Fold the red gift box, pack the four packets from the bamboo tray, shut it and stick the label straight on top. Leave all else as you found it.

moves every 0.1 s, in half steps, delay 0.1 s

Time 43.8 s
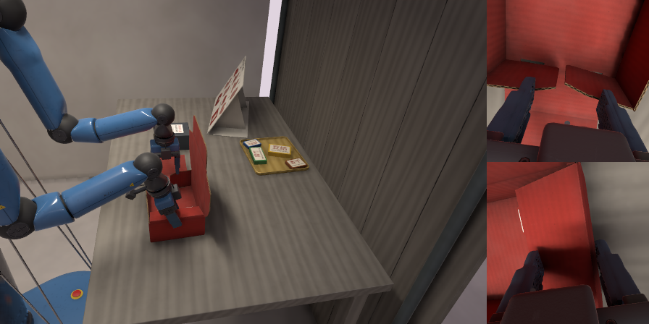C533 R463694461527595518529510405058e382649406 L445692515500600500404500471069e367647507

R504532498484500493460
R510524493493500490460
R518518484500500486460 L493522499500500500500
R523514481504500481500
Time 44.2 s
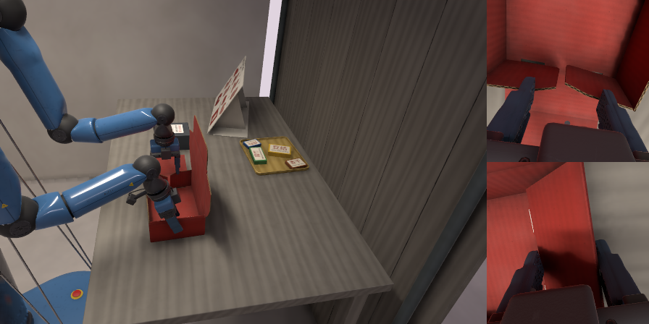C533 R464700460533594510529500404056e382649407 L445692515500600500404500471069e367647507

R523514481505500483460
R515514487502500489465
R510516493
R507520498
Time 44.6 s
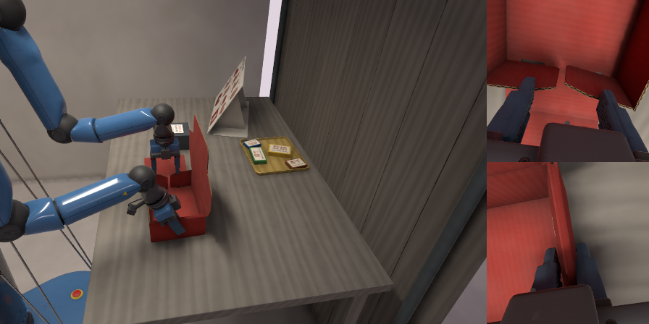C533 R467702457541590513529500404020e378650404 L445692515501600500404501471069e367647507

R506522500
hold
hold
hold
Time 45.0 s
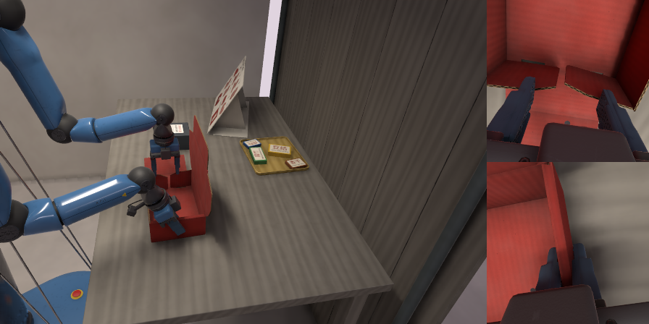C533 R467702457542590513529500404013e377650403 L445692515501600500404501471069e367647507

hold
R504528501499500501508
R504536501
R506544500
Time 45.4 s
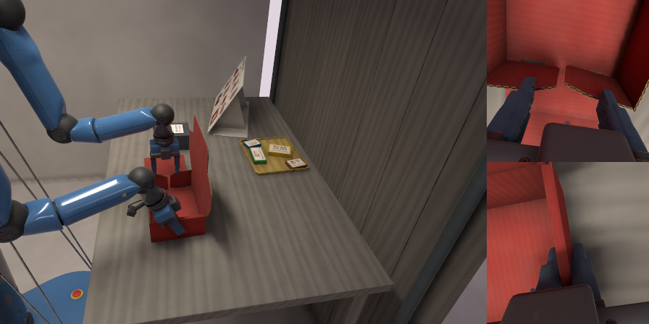C533 R467703456542590513529500404013e377650403 L445692515501600500404501471068e367647507

R506550500
R504552498
R506536500499500501508
R506534500
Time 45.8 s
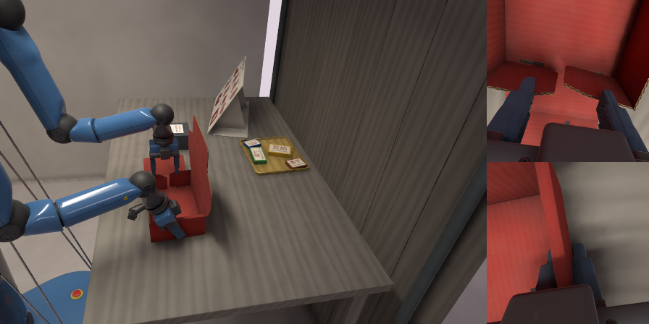C533 R467706456542590512529500404014e378650404 L444692515500600500404500471069e367647507

hold
R504528507
R503528511
R503528511
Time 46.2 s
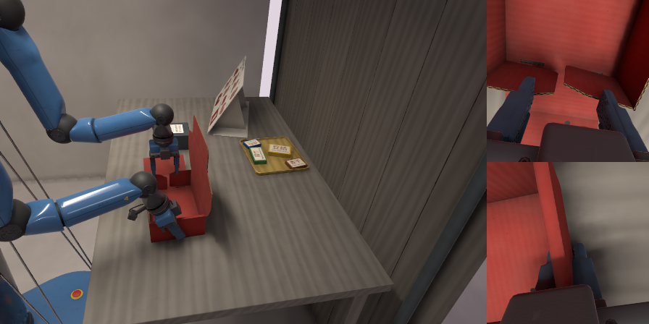C533 R467707456541591512529500404014e378650404 L444692515500600500404500471069e367647507

R503528511
hold
hold
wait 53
R506518505500500497490 L496486516498490490500
